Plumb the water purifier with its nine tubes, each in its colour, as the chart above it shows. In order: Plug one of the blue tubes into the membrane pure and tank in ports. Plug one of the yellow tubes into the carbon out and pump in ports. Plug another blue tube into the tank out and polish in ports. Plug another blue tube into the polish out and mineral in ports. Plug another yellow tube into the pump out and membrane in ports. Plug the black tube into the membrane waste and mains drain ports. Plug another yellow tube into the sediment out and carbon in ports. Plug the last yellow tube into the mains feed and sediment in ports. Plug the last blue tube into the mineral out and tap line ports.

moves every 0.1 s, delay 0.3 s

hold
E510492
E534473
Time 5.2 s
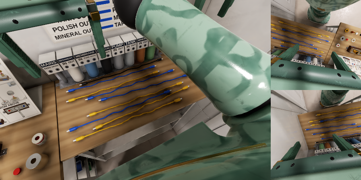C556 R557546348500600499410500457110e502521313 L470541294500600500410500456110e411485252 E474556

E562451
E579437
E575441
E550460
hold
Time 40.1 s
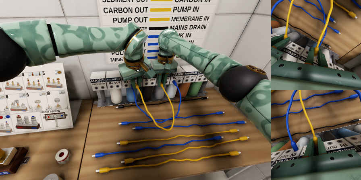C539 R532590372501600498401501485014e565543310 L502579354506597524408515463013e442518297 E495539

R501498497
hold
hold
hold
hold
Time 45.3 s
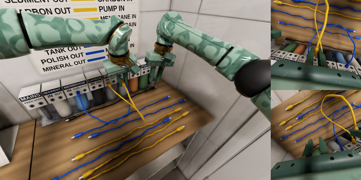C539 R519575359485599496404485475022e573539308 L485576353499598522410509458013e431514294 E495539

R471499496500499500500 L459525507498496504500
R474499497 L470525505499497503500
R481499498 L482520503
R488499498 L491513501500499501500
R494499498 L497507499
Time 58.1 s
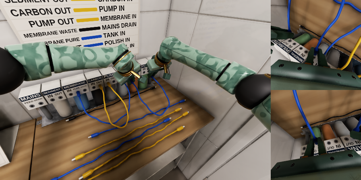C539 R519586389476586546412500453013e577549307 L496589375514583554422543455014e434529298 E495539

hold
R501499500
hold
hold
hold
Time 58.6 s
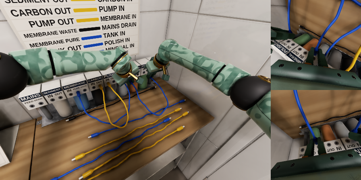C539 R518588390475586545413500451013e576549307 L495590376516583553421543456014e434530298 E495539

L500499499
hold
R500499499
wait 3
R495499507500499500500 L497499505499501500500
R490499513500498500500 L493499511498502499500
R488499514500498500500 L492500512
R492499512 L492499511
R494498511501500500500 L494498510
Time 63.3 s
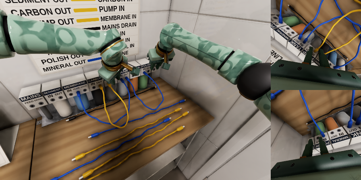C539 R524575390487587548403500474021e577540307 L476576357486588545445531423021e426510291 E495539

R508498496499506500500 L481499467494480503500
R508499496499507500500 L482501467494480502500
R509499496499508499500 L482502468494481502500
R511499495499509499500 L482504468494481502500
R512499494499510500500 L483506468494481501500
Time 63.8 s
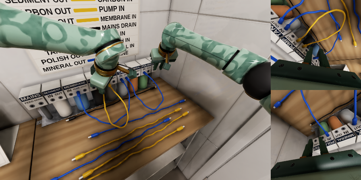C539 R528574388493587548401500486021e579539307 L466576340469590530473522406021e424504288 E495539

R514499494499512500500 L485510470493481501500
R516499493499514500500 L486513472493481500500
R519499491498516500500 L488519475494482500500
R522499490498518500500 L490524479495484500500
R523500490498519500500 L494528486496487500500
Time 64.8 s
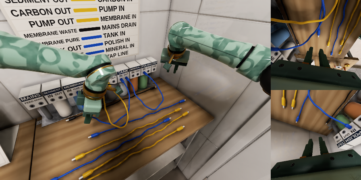C539 R547574381517589542408500538021e587535304 L455595319462592493527504404021e418514291 E495539

R520514490498519501500 L500523498498495499500
R518518490498519501500 L500520499499495499500
R517523490498519500500 L500517499499496499500
R516529491499520501500e501506500 L501513499499497500500
R514538492499519501500 L502509501499497500500e501512503
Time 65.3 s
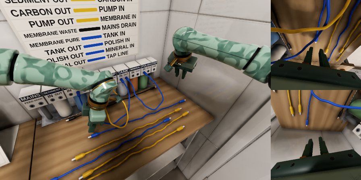C539 R558581376528591531426500567021e590536303 L455608318463592487537501407021e419523294 E495539

R511543493499518501500 L503506503e500510502
R507543494499515501500 L503504504500498499500e503505502
R504536497500512501500 L503501504e503501501
R502525497500507500500 L503498502
R500516498500503500500 L502498501
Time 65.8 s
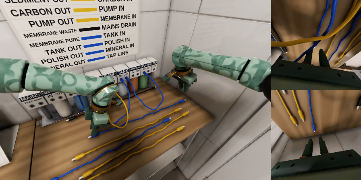C539 R564601372534592519452500588021e589543304 L456612319464592484541500409021e420528295 E495539

R500507499500502500500
R500503499
hold
hold
R500499500
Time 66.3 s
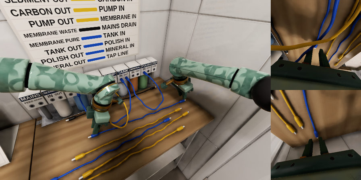C539 R565609372536592516459500591021e587547304 L457612320465592484542500409021e421528296 E495539

hold
R500501500 L500501500
R500508500500499500500 L501508500
R501516501500498500500 L501516500
R503522502501498500500 L499520499500499500500
R504522503501498500500 L496520499
R504516502 L496515498
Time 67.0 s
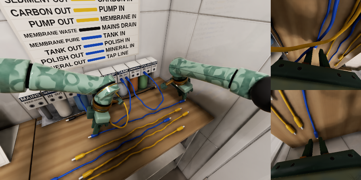C539 R565611372535592516458500591021e587549304 L457614320465592484542500409022e421530296 E495539

R503509501 L497509498
R502505500
L499501499
hold
R500500500 L499502499
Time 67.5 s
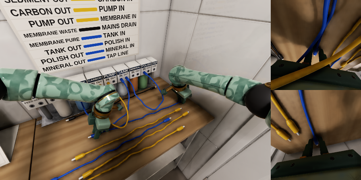C539 R566620373535592517456500590021e586553304 L456622320465592483542500409021e421535297 E495539

R500500500500500500479 L499502499500500500478
hold
hold
L499502500
hold
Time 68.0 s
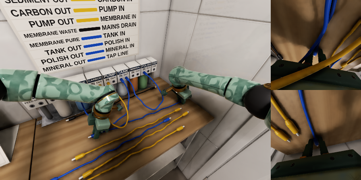C539 R566620374535592517456500590021e586553304 L455622320465592484542500409013e421535297 E495539

hold
hold
hold
R499488498 L500488499500501501500
R499474497500498500500 L502474498500502501500
R500461493500496500500 L507458494501503500500
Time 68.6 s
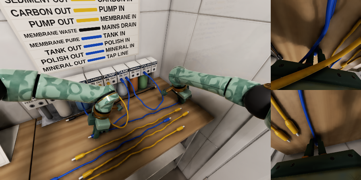C539 R566620374535592517456500590013e586553304 L456622320465592484542500409013e421535297 E495539

R502456487499495500500 L511452487501505500500
R506459479499494500500 L516456477502507501500
R510466473499492500500 L520464468502509502500
R511471468499490501500 L523469463502510502500
R507470466499489501500 L523469463502512501500
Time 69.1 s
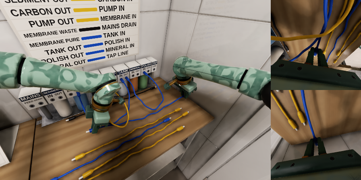C539 R567603368534592520450500586013e595544301 L460603315463592488535502407013e421521294 E495539

R498463471499488500500e522478483 L518464473503513501500
R487457479499487500500 L512457486503513501500
R473458491499486500500 L502459506504513500500
R461466502499485500500 L494466524504514500500
R452477514500485500500 L485478539504515500500
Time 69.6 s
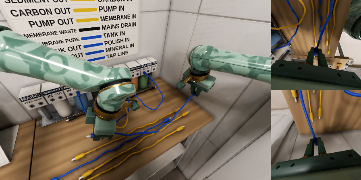C539 R568585354529592527433499574013e609534292 L469585301460592502515508401013e425507290 E495539

R450487520500486500500 L481487545504515500500
R453495521500488501500 L481494545504513500500
R458498519501489501500 L483498542504511500500
R468500515501492501500 L486501532504508500500
R478501511501495500500 L490501522503506500500
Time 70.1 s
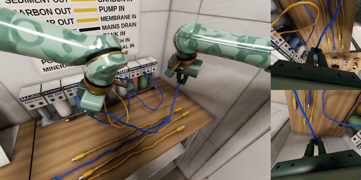C539 R546574360522592531417501555013e594529301 L463575319463591517490514402013e420500284 E495539

R489500505501497500500 L495500511
hold
hold
R500500500
hold
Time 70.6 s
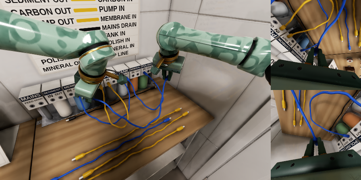C539 R536574365519592534412500548013e586531304 L458575329465591524481518403013e417501284 E495539

hold
hold
hold
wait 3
R499499500
B502496502
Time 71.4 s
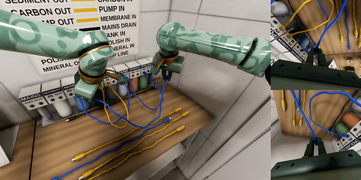C539 R536575365519592534412500548013e586531304 L458575329465591524481518403013e417501284 E495539

B505487508
B510475516
R503501500 B514467522
B515464523
B513468521
B509478515
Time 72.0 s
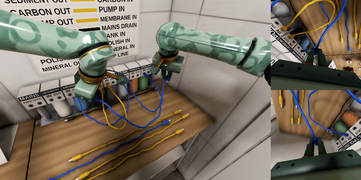C539 R535575365519592534412500548013e585531305 L458575329465591524481518403013e417501284 E495539

B505490507
hold
hold
hold
hold
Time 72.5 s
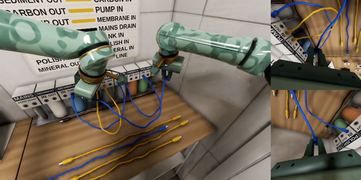C539 R536575365519592534412500548013e585531304 L458575329465591524481518403013e417501284 E495539

hold
hold
hold
hold
hold
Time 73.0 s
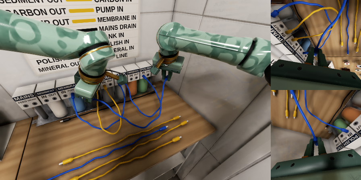C539 R536575365519592534412500548013e585531304 L458575329465591524481518403013e417501284 E495539

R498500502500496500500 L507500507501504500500
R496500505500491500500 L515501515503509499500
R494501509500487500500 L523502523504513499500
R493502511500485500500 L527503527505516498500
R492502511501483500500 L530504529505518498500
R492503511501483501500 L530504529505518497500
R491503511501483501500 L530504529505518497500
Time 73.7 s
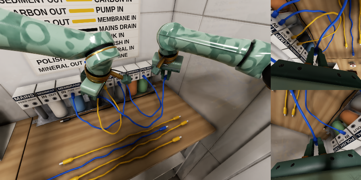C539 R534575368514592536406501535013e585534305 L465576336469590531468521408013e422504287 E495539

R491504511500483500500 L529505529505518497500
R491504511500483500500 L529505529505518496500
R492505511501483500500 L529506528505518496500
R492506511501483501500 L529507527504518496500
R492508511501483501500 L529508527504518496500
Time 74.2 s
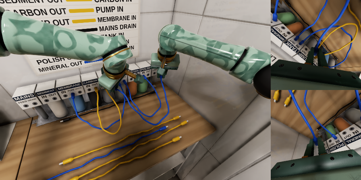C539 R529577374502592538400501505013e583539306 L481579352485588545442530424013e429511292 E495539

R491510511500483500500 L527510527504518495500
R491511510501484500500 L525513525504518495500
R493513508501486500500 L520514522503516496500
R494513507501488500500 L516514517503513496500
R496512505500492500500 L509512511502508497500
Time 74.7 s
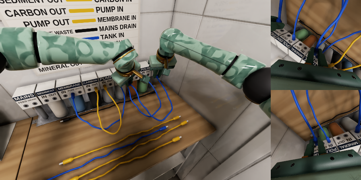C539 R525582380490592537403500474013e579544307 L495584366507585552424538448013e434522297 E495539

R497509503500495500500 L503510505501505498500
R498505501 L501506502
R500503499
R500500499
hold
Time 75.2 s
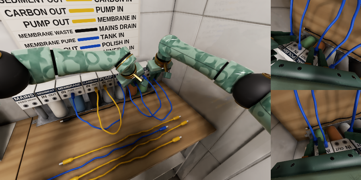C539 R522588383484592535409500459013e577548307 L501590372520583552418543463013e435530298 E495539

L500499499500501500500
hold
L500500499500500500500
hold
hold
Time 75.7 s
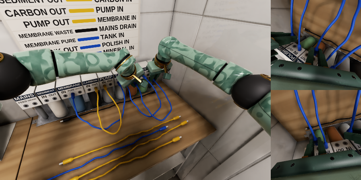C539 R522588383484592535409500459013e577548307 L501591373521583551418543463013e435530299 E495539

hold
hold
L499499500
R499500499
L499499499
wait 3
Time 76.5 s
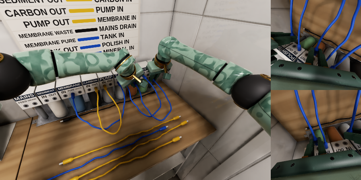C539 R522589383484592535409500459013e576548307 L501591373521583551418543463013e435530299 E495539

hold
R499498501500499500500 L499499500
R498498506499498499500 L497499506498501499500
R496498512498498499500 L495498511496502499500
R494499513 L494498513497502499500
R495499512 L494499512
R495498511 L495499511501500500500
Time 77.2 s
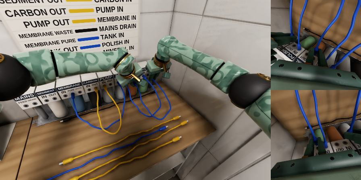C539 R521588386484593533410500457013e572547308 L500591375522585549417543463013e436532299 E495539

R495498512502500500500 L495499511
R494498513 L494500513
R494498512 L494500513502500501500
R495498510
R497498507
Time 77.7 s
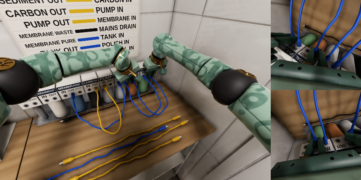C539 R518589391485593532410500456013e560545310 L497591380523585547417542463013e438534300 E495539

R499498503 L499500502
R501498498 L501500498501500499500
R501498498 L501500497
R500498498
hold
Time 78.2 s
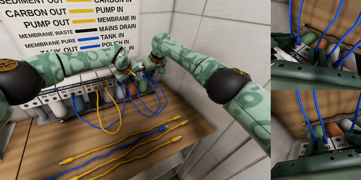C539 R518589391485593533410501457013e561545309 L497591381522585549417543464013e438534299 E495539

hold
R500498499500500500510 L500500498499500501510
R500498498500500500508 L500500498499500500505
R501497498 L500497497500500500500
R502491496 L497488493
R501482492 L494477487
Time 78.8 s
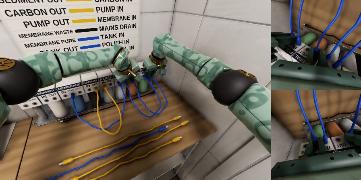C539 R518588391484593534410501457023e563546309 L497591380522585548417542464023e438534299 E495539

R497476483 L490469478500497501500
R489476474 L487469471499494502500
R480482467 L481477463498491503500
R473489463499500500500e510493499 L476487457497488504503
R472493464 L473494452497485505500
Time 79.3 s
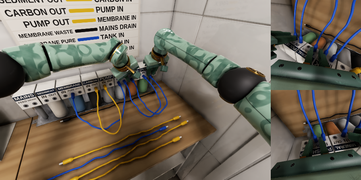C539 R518581386485593534410501457021e569544309 L494582374520585549418542462018e430524297 E495539

R474495467 L472495450497485505500
R475496470 L472497449496485505500
R476496472 L471498450496485505500
R479496475 L473498454496486504500
R482497478 L476498458496487504500
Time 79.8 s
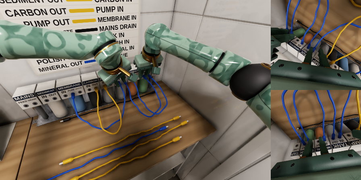C539 R505576369485593535410501457021e572541308 L481576351503587549426535442021e417510289 E495539

R486498483 L482499468496490503500
R491498489 L488499478497493502500
R496499495 L494500488
L498500495
R500500499
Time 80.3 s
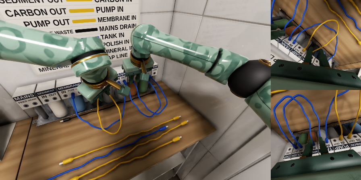C539 R496575358485593535410501457021e570539309 L470575331488589543438527426021e411503283 E495539

hold
B500500501
B499504510
B498511525
B496519542
B495525556
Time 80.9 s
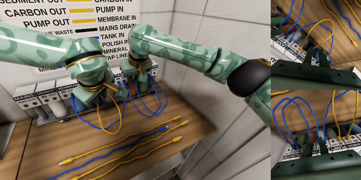C539 R495575357484593534410501457021e568539309 L469575329487590542440526425021e410503281 E495539

B494528565
B493530568
B493529566
B494526558
B496520546
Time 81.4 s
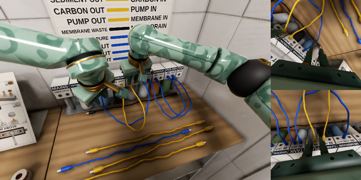C539 R495575357484593534410501457021e565539309 L469575329487590542440526425021e408503279 E495539

B498513529
hold
hold
hold
hold
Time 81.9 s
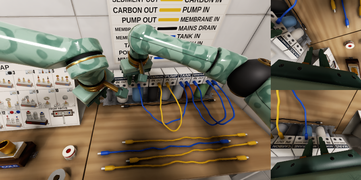C539 R496575357485593534410501457021e570539309 L469575329487590542440527425021e412503282 E495539

hold
hold
hold
R513499496500505500500 L503500498500498500500
R527499492499510500500 L506500496499496501500
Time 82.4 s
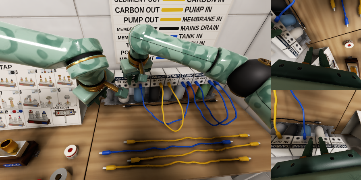C539 R496575357485593534410501457021e570539309 L469575329487590542440526425021e411503282 E495539

R541500488498515499500 L509500494498494502500
R549500486498518499500 L511500493498493502500
R552500485498520499500 L511500493498493502500
R552501484497521500500 L511501493498493501500
R552501484497521500500 L512502493498493501500
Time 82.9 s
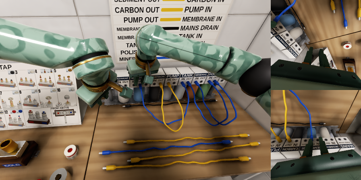C539 R508575354490593535404501472021e582536306 L471575327483590539444524421021e417502284 E495539

R552502484497521500500 L511502493498492502500
R552502485497521500500 L511502492497492502500
R552503485497521500500 L511503492497493501500
R551503484497520500500 L511504493498493501500
R550503484498520500500 L511504493498493501500
